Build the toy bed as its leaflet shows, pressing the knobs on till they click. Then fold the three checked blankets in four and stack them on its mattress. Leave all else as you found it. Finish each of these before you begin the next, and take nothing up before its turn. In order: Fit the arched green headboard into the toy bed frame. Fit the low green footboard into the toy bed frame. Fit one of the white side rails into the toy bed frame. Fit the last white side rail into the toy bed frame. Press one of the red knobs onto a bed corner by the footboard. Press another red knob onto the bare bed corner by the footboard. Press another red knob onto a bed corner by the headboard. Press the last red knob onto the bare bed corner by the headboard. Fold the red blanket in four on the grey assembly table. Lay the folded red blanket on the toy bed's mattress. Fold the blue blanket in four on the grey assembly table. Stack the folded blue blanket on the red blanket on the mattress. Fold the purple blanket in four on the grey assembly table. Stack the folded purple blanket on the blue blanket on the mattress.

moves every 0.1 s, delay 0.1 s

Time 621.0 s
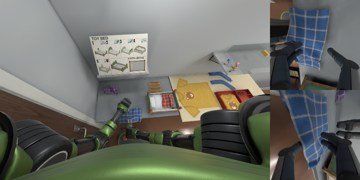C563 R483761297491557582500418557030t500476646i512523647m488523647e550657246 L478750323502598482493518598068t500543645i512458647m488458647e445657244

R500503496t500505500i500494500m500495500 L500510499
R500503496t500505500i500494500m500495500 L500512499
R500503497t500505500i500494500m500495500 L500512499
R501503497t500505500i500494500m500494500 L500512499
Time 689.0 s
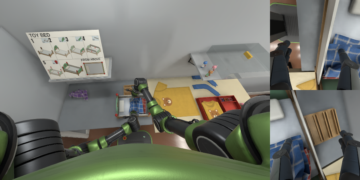C562 R489724356474591533517471594126t500426646i512574646m488574646e539655275 L494731297500600508495492600126t500574646i512426647m488427647e423658231

R504495483t500499499
R505499483 Lt500496502
R505505486
R504508491
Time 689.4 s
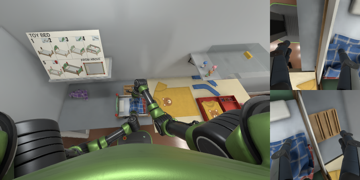C562 R489722351474591533517470594126t500426646i512574646m488574646e541657271 L494731297500600508495492600126t500574646i512426647m488427647e423658231

R502511495
R501510498
R500508499
R500505499
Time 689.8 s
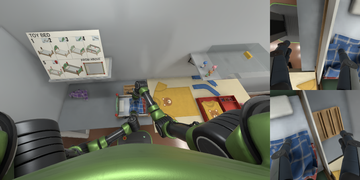C562 R490725349474591533517470594126t500425645i512574646m488574646e542657269 L494731297500600508495492600126t500575646i512426647m488427647e423658231

L499502498t500496501
L499502497
L499502496499500500500
L499501494t500496502
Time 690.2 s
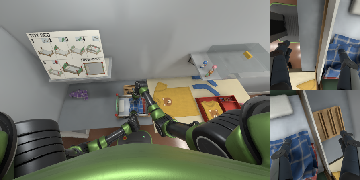C562 R496720349473591532517472594126t500425645i512574646m488574646e547652269 L499726296500600508494492600126t500575645i512426647m488427647e429652230

L499501493t500496502
L499501492t500496502
L499501492
L499501492
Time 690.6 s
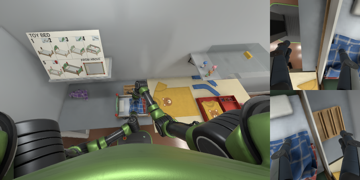C562 R490726350473591532517472594126t500425645i512574646m488574646e541657270 L493731296500600508495492600126t500576645i512426647m488427647e422658231

L499501492
L499501492
L500501493t500494502
L500501493
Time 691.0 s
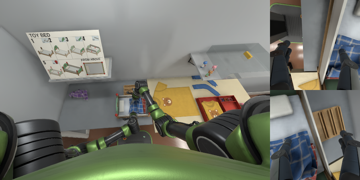C562 R490726350473591532517472594126t500425645i512574646m488574646e541657270 L493731294500600508495492600126t500576645i512426647m488427647e421657231

hold
L499501495
Lt500496502
hold
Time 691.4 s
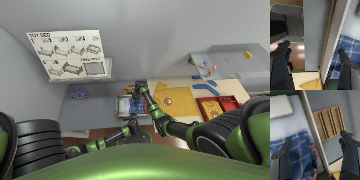C562 R490726350473591532517472594126t500425645i512574646m488574646e541657270 L493731292500600508495492600126t500574646i512426647m488427647e420657231

hold
Rt500500501 Lt500496502
hold
hold
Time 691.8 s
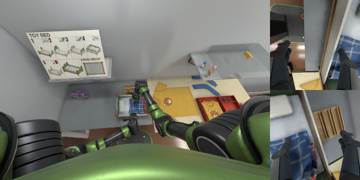C562 R490726350473591532517472594126t500425646i512574646m488574646e541657270 L493731292500600508495492600126t500575646i512426647m488427647e420657231

R500501498 Lt500496501
R500497498
R498493496 Lt500497501
R497490493
R495489488500500500500t500500499
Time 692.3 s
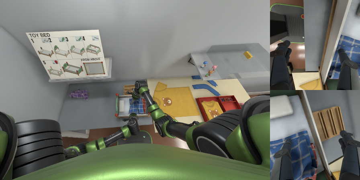C562 R490725349473591532517472594126t500425646i512574646m488574646e541657269 L493731292500600508495492600126t500574646i512426647m488427647e420657231

R494491482
R494495478497499501500
R494500474496498501500
R496504475495498501500
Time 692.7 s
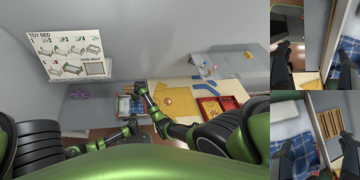C562 R488722345473591532517472594126t500425645i512574646m488574646e542658266 L493731292500600508495492600126t500575646i512426647m488427647e420657231

R497506477 Lt500497501
R498509482497499500500
R499510487
R499511492
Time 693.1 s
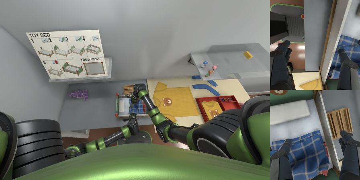C562 R487724338472592527516476596126t500425645i512574646m488574646e543659262 L493731292500600508495492600126t500575646i512426647m488427647e420657231

R500510496 Lt500498501
R500508498 L500500499
R500506499
L499500499
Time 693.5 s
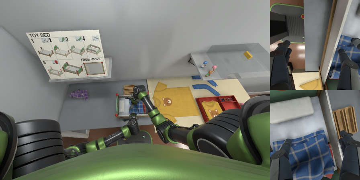C562 R487727336472592526515477596126t500425645i512574646m488574646e544659262 L493731292500600508495492600126t500575645i512426647m488427647e420657231

hold
L497501499
L496501499
L495501498
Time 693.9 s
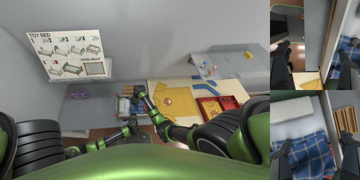C562 R492722336472593525515478596126t500425645i512574646m488574646e549653262 L499726291500600507495493600126t500575646i512426647m488427647e426652230

L495501498
Rt500500501 L494501498
L494500499
Rt500501501 L494500499
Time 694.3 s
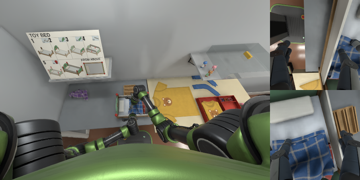C562 R487727336472593525515478596126t500425645i512574646m488574646e543659263 L492731292500600507495493600126t500575646i512426647m488427647e419657230

L495501499
L495501499
L496501499t500499501
Rt500501500
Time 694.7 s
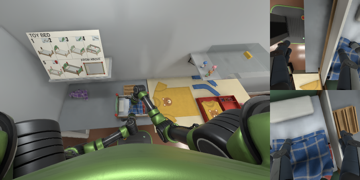C562 R492722336472593525515479596126t500425646i512574646m488574646e549653263 L496726291500600507495493600126t500574646i512426647m488427647e424651228

L498500499
hold
Lt500499500
hold
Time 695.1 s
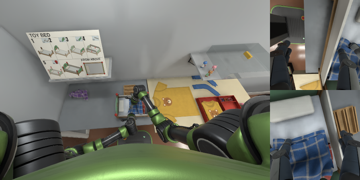C562 R492722336472593525515479596126t500425645i512574646m488574646e549653263 L495726291500600507495493600126t500575646i512426647m488427647e423651228

hold
hold
hold
hold
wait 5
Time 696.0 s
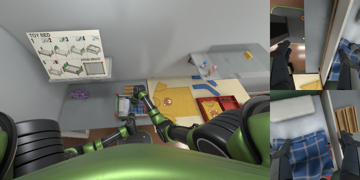C562 R492722336472593525515479596126t500425645i512574646m488574646e549653262 L495726291500600507495493600126t500575646i512426647m488427647e423651228

hold
hold
Lt500500499
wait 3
Lt500500501
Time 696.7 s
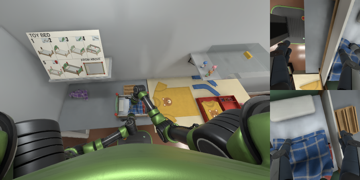C562 R487727336472593525515479596126t500425645i512574646m488574646e543659263 L489731292500600507495493600126t500575645i512426647m488427647e418656229

hold
hold
Lt500499501
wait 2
Lt500499500
hold
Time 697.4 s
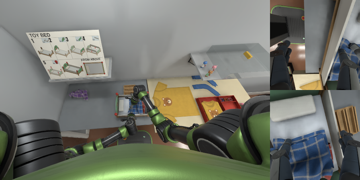C562 R492722336472593525515479596126t500425645i512574646m488574646e549653262 L495726291500600507495493600126t500575646i512426647m488427647e423651228

Rt500502500 Lt500499500
hold
Rt500502501
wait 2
Rt500501501
hold
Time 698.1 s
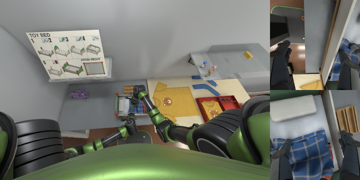C562 R493722336472593525515479596126t500425646i512574646m488574646e549653262 L495726291500600507495493600126t500575645i512426647m488427647e423651228

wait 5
Rt500501500
Lt500498501
hold
hold
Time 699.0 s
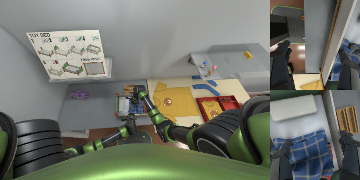C562 R487727336472593525515479596126t500425645i512574646m488574646e543659263 L489731292500600507495493600126t500575646i512426647m488427647e418656229

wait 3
L500499499
L500498499
L500496499
L500494499t500499500
R501501498 L500491500
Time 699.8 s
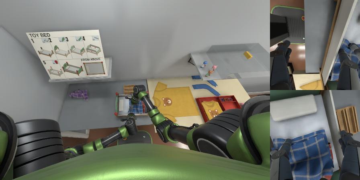C562 R487727336472593525515479596126t500425645i512574646m488574646e543659263 L489730292500600507495493600126t500574646i512426647m488427647e417656229

R501500498 L500488500t500501500
R501497499 L500485500
R501494499t500500501 L500484499t500501500
R500491500 L500487499
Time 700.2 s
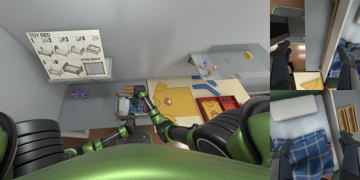C562 R487727336472593525515478596126t500425646i512574646m488574646e543659263 L489727292500600507495493600126t500575646i512426647m488427647e417656228

R500487500502501500500 L500490499
R500482502503501500500t500500499 L499493498
R501477504503501500500t500500499 L499493498499500500500
R501475510503501500500 L499492498
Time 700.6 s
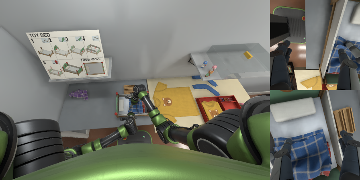C562 R487724336472592527516477596126t500425646i512574646m488574646e544659261 L489724292500600507495493600126t500575646i512426647m488427647e416656228

R502475517503501500500 L499491499
R503478525 L498491499499500500500
R503482530503501499500 L498491499
R503485533 L498491499499500500500
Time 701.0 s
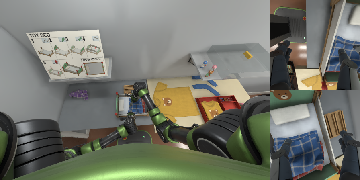C562 R487717341473591530517474595126t500425645i512574646m488574646e543658263 L489721292500600506495494600126t500575646i512426647m488427647e416656227

R504488534 L498491498
R503490534502500500500 L498491498499500500500
R503492535 L498490498498500500500
R503496535 L498491498
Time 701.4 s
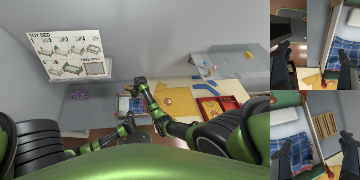C562 R488713351474591532517472594126t500425645i512574646m488574646e541657271 L488719291500600505495495600126t500575646i512426647m488427647e415655226

R503499536 L498491498
R503501536 L498491497499500500500
R503502536 L498491496
R503502536 L498491496498500500500
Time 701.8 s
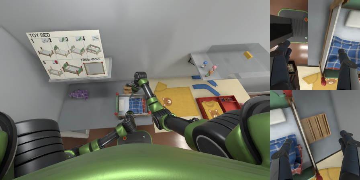C562 R489712362473591533517471594126t500425645i512574646m488574646e538653280 L487716291500600503495497600126t500575646i512426647m488427647e415655226

R503504535 L497491496
R502510530 L497492496
R502518524 L497492495499500500500
R501522516 L497493495499500500500
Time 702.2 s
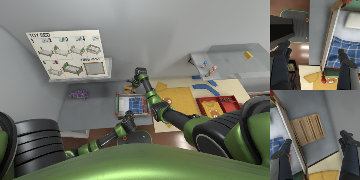C562 R490713373473591533517471594126t500425645i512574646m488574646e536648290 L486713290500600501495499600126t500575646i512426647m488427647e414655225

R501523509 L498493496
R501520504 L498495497499500500500
R501516501 L499496497
R501511498 L500497498
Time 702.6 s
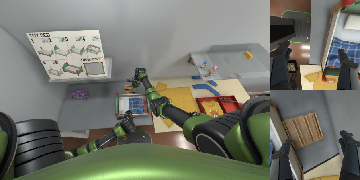C562 R490720378473591533517471594126t500425645i512574646m488574646e535645296 L485711289500600500495500600126t500575646i512426647m488427647e414654224

R501507496
R501503494
R501501491
R501500490 L500500499
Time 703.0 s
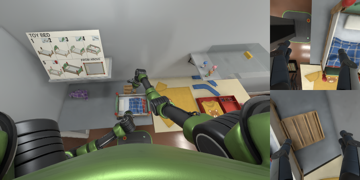C562 R490723377473591533517471594126t500425645i512574646m488574646e535645296 L485711288500600500495500600126t500575646i512426647m488427647e413654224

R501500489
R501500489
R501499488
R501500486
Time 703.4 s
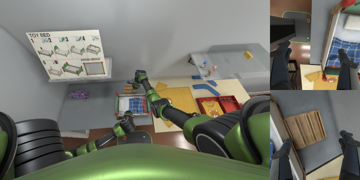C562 R490724375473590533517470594126t500427646i512574646m488574646e535647293 L485711288500600500495500600126t500575646i512426647m488427647e413654224

R501500484t500495498
R501501482t500492497
R502501482t500490496
R502500483t500489496
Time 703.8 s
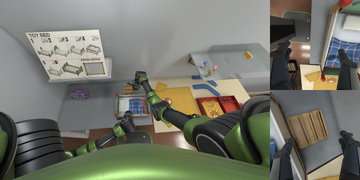C562 R491723371473590533517470594126t500431648i512574646m488574646e536649289 L485711288500600500495500600126t500575646i512426647m488427647e413654223

R501500483
R501500484t500490496
R501500485
R501500485
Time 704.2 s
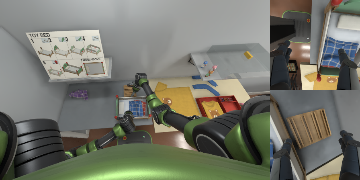C562 R491723367473590534517470594126t500425646i512574646m488574646e537651285 L485711288500600500495500600126t500575646i512426647m488427647e413654224

R501500486
R501500488
R501500490
R501498495
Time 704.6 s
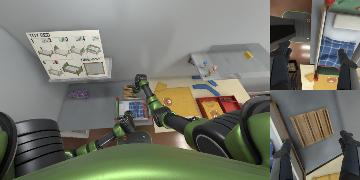C562 R491724364473590534517470594126t500424646i512574646m488574646e538653281 L485711288500600500495500600126t500575646i512426647m488427647e413654224

R500495498t500494496
R500489503
R500482506t500495497
R500476507
